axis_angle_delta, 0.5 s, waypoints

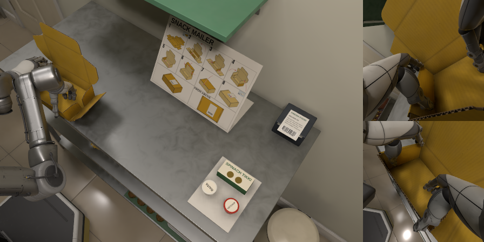R 509 -11 891, -36 -3 -93, 81 49 -33, 104, tips 9 -7 133, 25 113 135, 7 116 135, -11 113 131. L 549 159 906, 32 22 -92, -89 -26 -37, 103, tips 10 5 133, 27 -116 134, 6 -113 135, -11 -113 132. Base. Camera 278 -821 1872, 41 33 -85, 62 -78 0

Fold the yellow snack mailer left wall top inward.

right position: -0.1 -0.3 -1.1; rotation: -0.54 0.82 -0.20 2.7; gripper: 10.4; thumb: 0.0 0.2 0.1; index: 0.0 0.0 0.0; middle: -0.7 0.3 0.1; ring: 0.0 0.0 0.0
left position: -0.6 -0.1 3.4; rotation: -0.98 0.10 0.18 16.0; gripper: 8.1; thumb: 0.1 -1.1 0.0; index: -0.2 1.5 0.1; middle: 0.1 1.2 0.0; ring: 0.0 1.2 0.0
base: 0.0 0.0 0.0
